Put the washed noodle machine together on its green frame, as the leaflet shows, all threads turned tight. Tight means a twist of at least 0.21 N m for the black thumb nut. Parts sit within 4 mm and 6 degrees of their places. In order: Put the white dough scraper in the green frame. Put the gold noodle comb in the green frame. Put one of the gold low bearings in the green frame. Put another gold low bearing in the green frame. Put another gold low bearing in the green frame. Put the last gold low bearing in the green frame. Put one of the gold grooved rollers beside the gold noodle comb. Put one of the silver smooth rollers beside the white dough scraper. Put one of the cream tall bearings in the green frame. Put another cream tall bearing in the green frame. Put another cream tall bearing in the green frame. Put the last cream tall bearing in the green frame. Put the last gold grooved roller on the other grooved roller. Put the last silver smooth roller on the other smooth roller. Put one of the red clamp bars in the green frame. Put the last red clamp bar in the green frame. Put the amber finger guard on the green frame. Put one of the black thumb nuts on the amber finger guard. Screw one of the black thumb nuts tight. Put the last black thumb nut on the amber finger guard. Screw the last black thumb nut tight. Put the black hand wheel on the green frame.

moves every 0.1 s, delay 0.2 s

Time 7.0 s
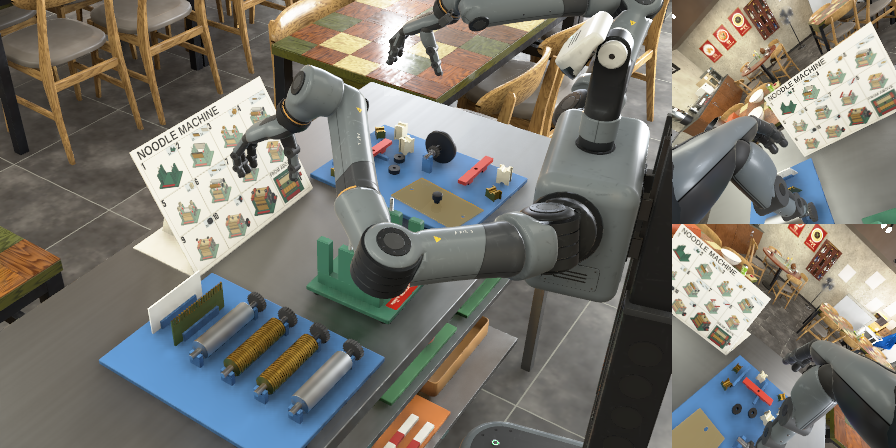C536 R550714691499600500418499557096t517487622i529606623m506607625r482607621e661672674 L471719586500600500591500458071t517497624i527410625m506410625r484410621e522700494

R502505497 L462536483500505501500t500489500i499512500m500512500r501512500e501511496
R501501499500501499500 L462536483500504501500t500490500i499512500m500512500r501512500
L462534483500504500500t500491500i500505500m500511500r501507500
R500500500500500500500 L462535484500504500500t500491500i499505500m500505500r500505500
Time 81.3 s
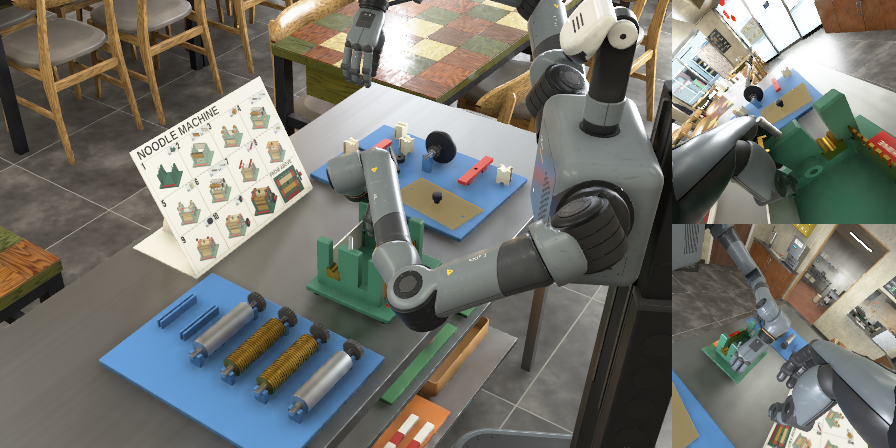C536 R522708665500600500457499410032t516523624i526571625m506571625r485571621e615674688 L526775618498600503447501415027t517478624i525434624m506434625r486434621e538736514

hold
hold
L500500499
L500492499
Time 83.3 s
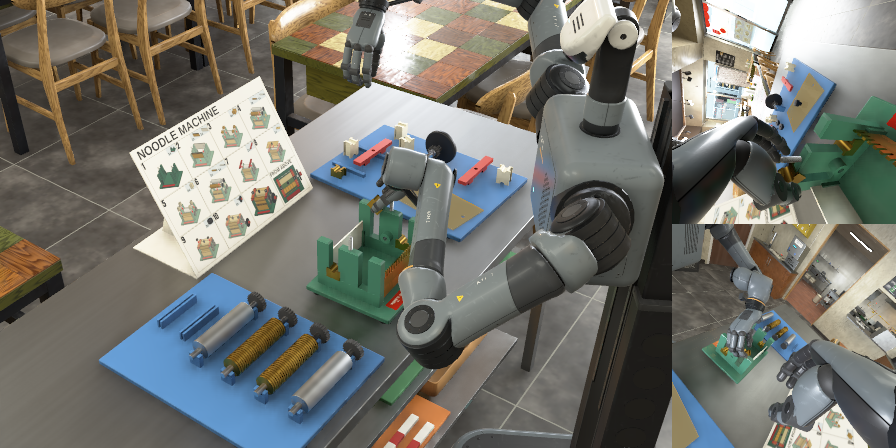C536 R522708665500600500457500410032t516523624i526571625m506571625r485571621e615674688 L529755615452582531446500416040t517482624i526426624m506425624r485425621e542739496

hold
hold
L498503502500501499500
L495506504499501498500
L494508504499500497500
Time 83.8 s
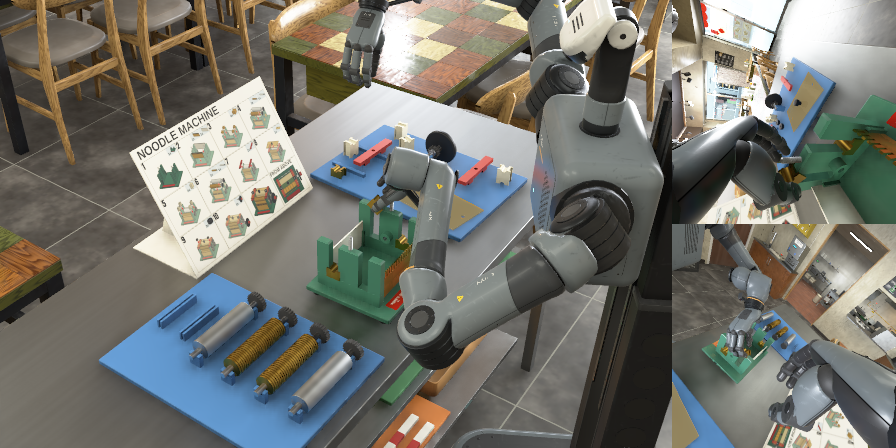C536 R521708665500600500457500410032t516523624i526571625m506571625r485571621e615674688 L529755615451581531446500416040t517482624i526426624m506425624r485425621e542739496

L494508504499500497500
L497506503
L499502501
hold
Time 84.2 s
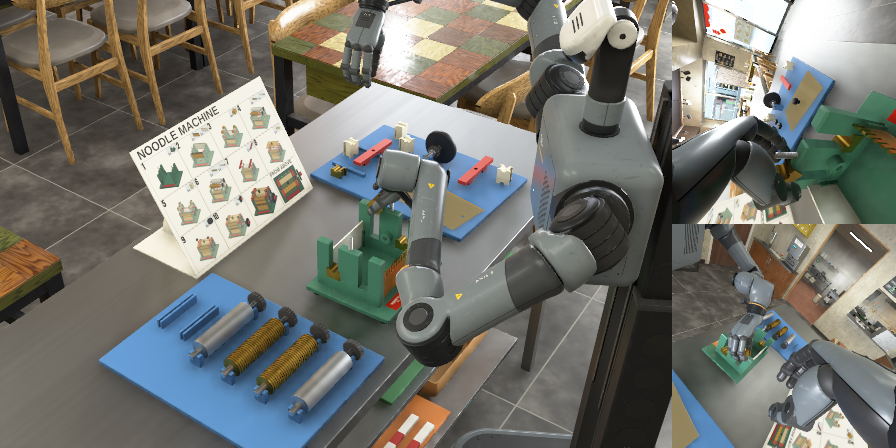C536 R521708665500600500457500410032t516523624i526571625m506571625r485571621e615674688 L527758617454584531445501416040t517482624i526426624m506425624r485425621e542739497

Lt500496499m500501500r500501500
Lt500491499i499506500m500507500r501507500
Lt500487500i499511500m500512500r501511500
Lt500489500i499511500m500512500r501511500
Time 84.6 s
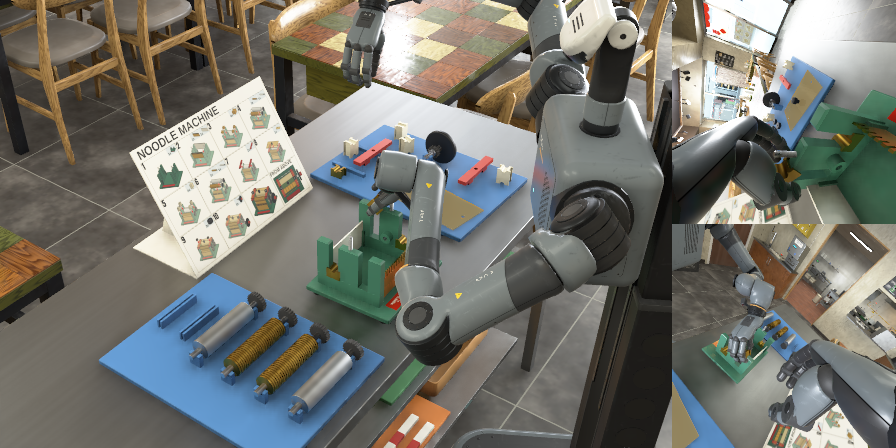C536 R522708665500600500457500410032t516523624i526571625m506571625r485571621e615674688 L527759617455584531445501416038t517480623i526426624m506426624r485425621e542739498

Lt500501500i500498500m500499500r500503500
Lt501499499i500497500m500496500
Lt501494498i500499499m500498499
Lt501487497i499508499m500505499r500502500
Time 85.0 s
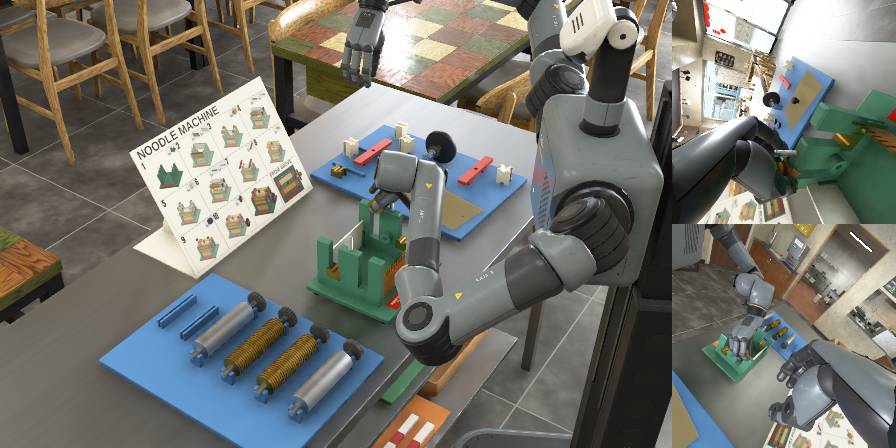C536 R521708665500600500457500410032t516523624i526571625m506571625r485571621e615674688 L526759617455584531445501416024t517474624i525433624m506434625r486435621e542739498

Lr500504500
hold
Lt501489497i500505498m500504499r500503500
Lt501488497r500502500
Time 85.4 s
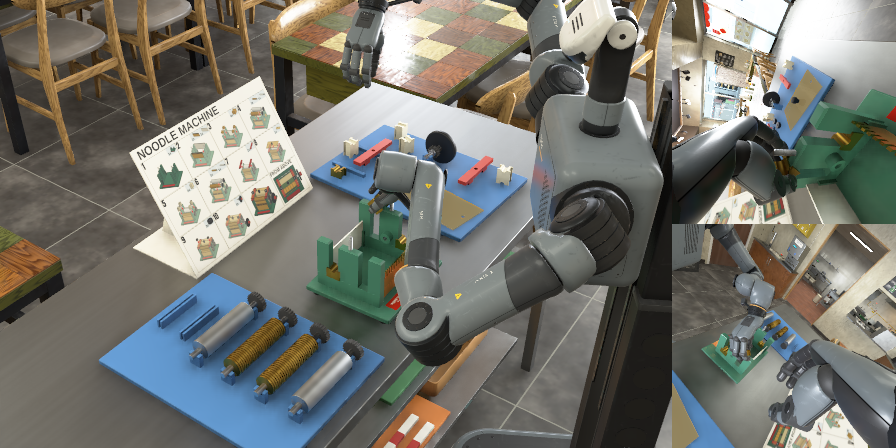C536 R521708665500600500457500410032t516523624i526571625m506571625r485571621e615674688 L526759617455584531445501416019t517471623i525435624m506434624r486437621e542739498

Li500505499
Lt502488497
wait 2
L500496500498500497500
L499493500497500494500
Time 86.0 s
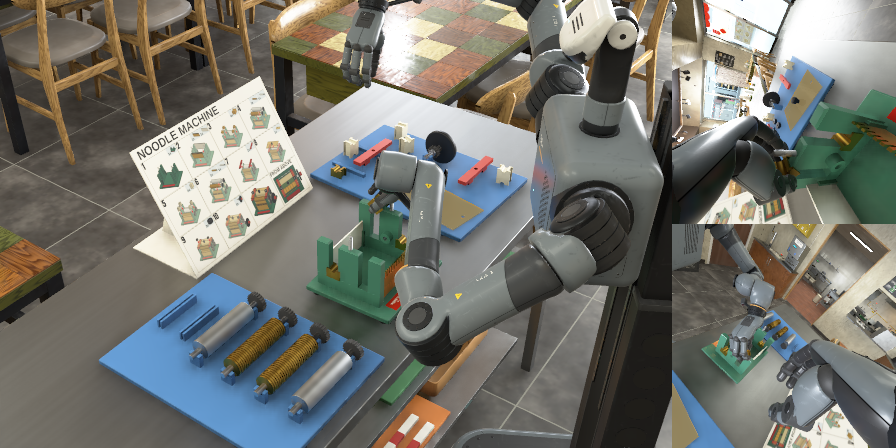C536 R521708665500600500457500410032t516523624i526571625m506571625r485571621e615674688 L526759617455584531445501416019t516471623i525436624m506435624r486439621e542739498

L498492500495499491500
L497493501493499488500
L497495502491500486500
L497496502491500486500
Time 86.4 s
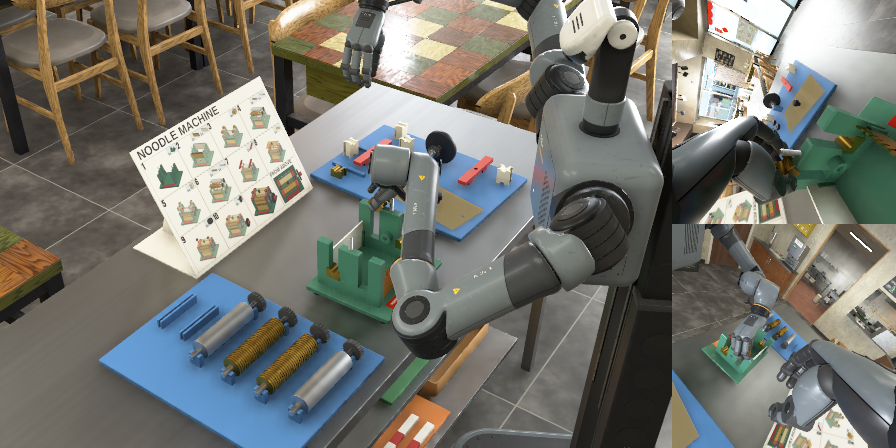C536 R521708665500600500457500410032t516523624i526571625m506571625r485571621e615674688 L526757617462589526446502416019t517470623i525435625m506435625r486439621e540736500

L497497501491500486500
L497497501491500486500
L498497501491500487500
L498497501492500487500
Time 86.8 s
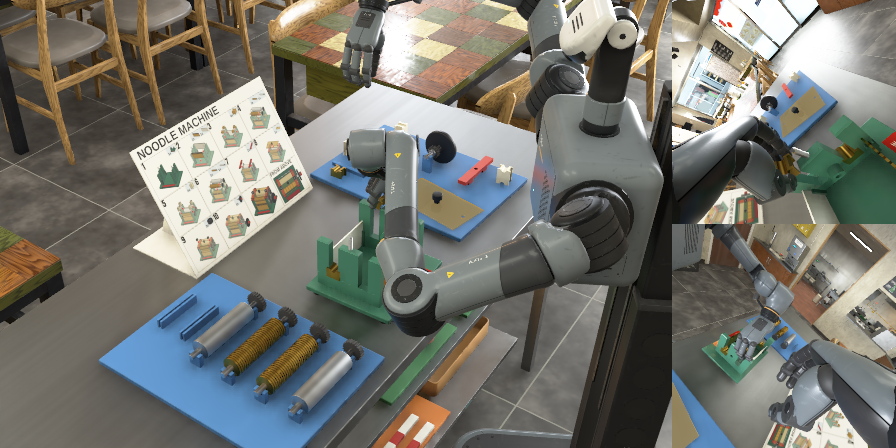C536 R521708665500600500457500410032t516523624i526571625m506571625r485571621e615674688 L526756617482597514446502416019t517470623i525435625m506435625r486439621e536731507

L498498501493500489500
L498499501495500493500
L499499501498500497500
hold
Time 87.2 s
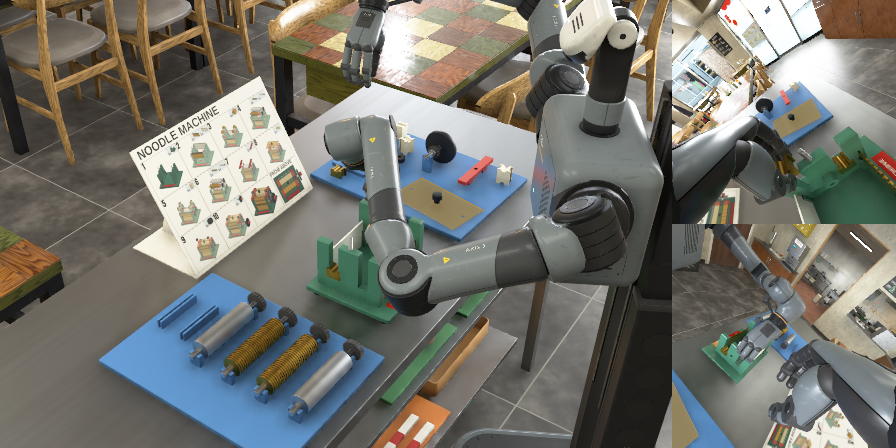C536 R521708665500600500457500410032t516523624i526571625m506571625r485571621e615674688 L525755617501600501446501416019t517470623i525435625m506435625r486439621e534727515

L500499499500500500500
hold
L500500500
L500501500499500497500
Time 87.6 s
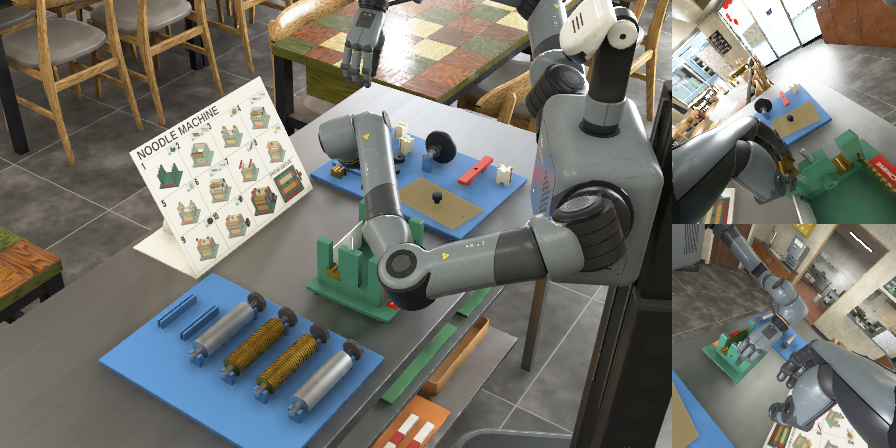C536 R521708665500600500457500410032t516523624i526571625m506571625r485571621e615674688 L525755617504600499446501416019t517470623i525435625m506435625r486439621e534726516

L501502500497501494500
L501504501
L501506501
L500507499500500499500
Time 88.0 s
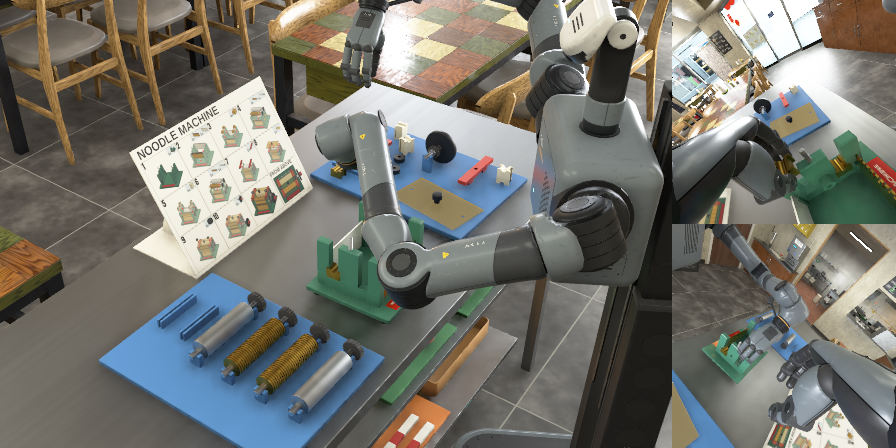C536 R521708665500600500457500410032t516523624i526571625m506571625r485571621e615674688 L526755617508600497446502416019t517470623i525435625m506435625r486439621e534726518

L500507499
L501506500500500500500
hold
L500500500
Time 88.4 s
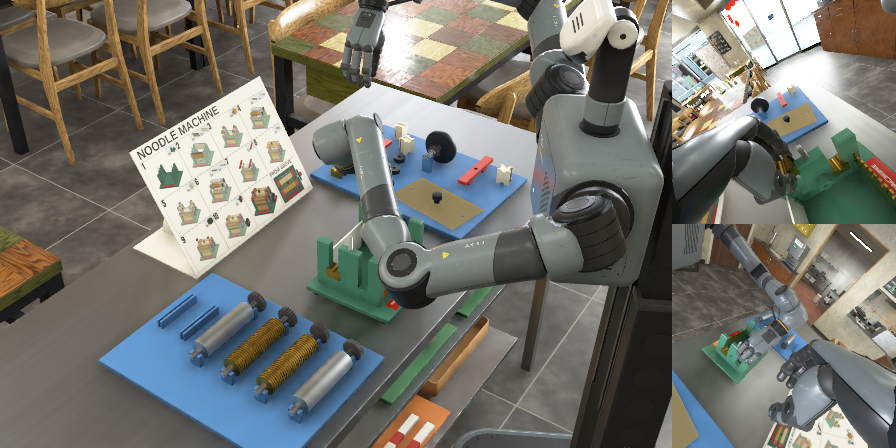C536 R521708665500600500457500410032t516523624i526571625m506571625r485571621e615674688 L526758617510599496445503416019t517470623i525435625m506435625r486439621e535727518

Lt501489497i500506498r500502499
hold
L500501501
L500502501
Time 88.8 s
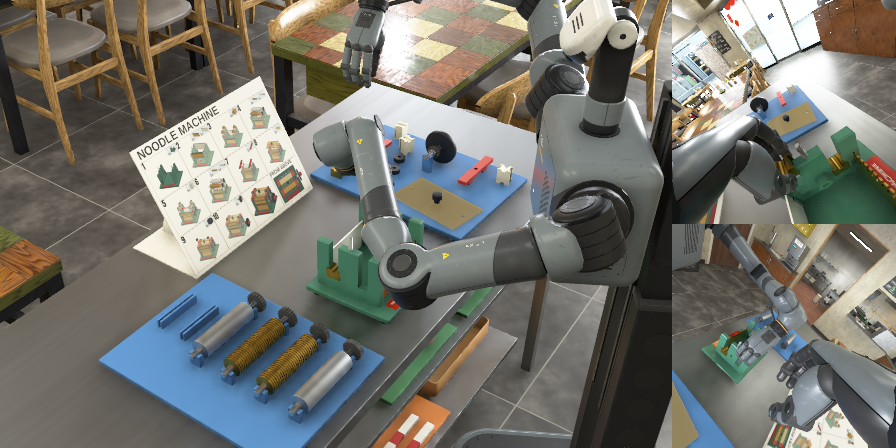C536 R521708665500600500457500410032t516523624i526571625m506571625r485571621e615674688 L526759617510599496445502416019t517470623i525435625m506435625r486439621e535727518

L500504501
L500508500
L501510500r500501500
L501511500
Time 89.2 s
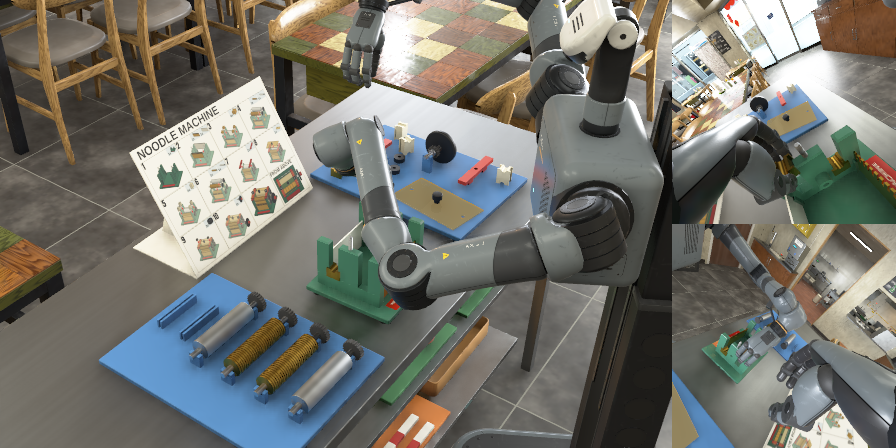C536 R521708665500600500457500410032t516523624i526571625m506571625r485571621e615674688 L526760618510599496445502416019t517471623i525436624m506435624r486439620e535728519

L500513500
L500517501
L501518501
L501519500
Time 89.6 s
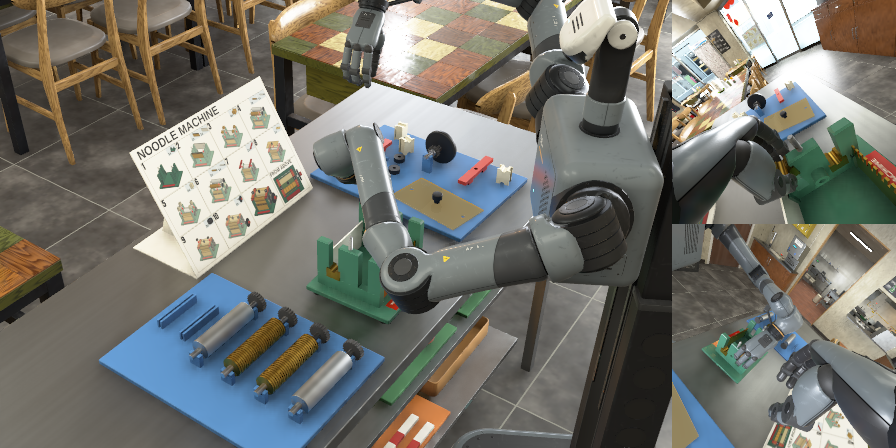C536 R521708665500600500457500410032t516523624i526571625m506571625r485571621e615674688 L526765617510599496445502416019t517471623i525436624m506435624r486439621e536730518

L501518500
L500515501
L500511501
L501509500
